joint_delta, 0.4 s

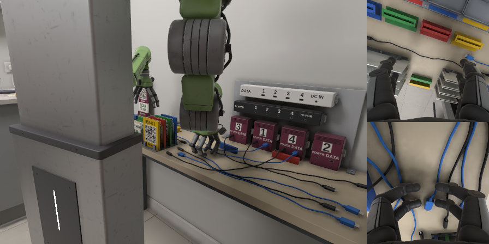R joints -17 -28 49 78 140 120 -3, 388 -95 5, 0 2 -100, -94 34 1, 25, tips 19 -21 130, 18 21 131, -18 21 131, -18 -21 131. L joints 17 41 -18 96 75 -165 149, 559 342 143, 2 1 -100, 1 -100 -1, 126, tips 18 74 147, 18 -74 147, -18 -74 147, -18 74 147. Torso joints 736. Base. Camera -404 -408 367, 85 45 -26, 47 -88 2

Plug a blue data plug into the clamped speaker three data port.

R500483543512465559466499t500500500i500500500m500500500r500500500 B500500500
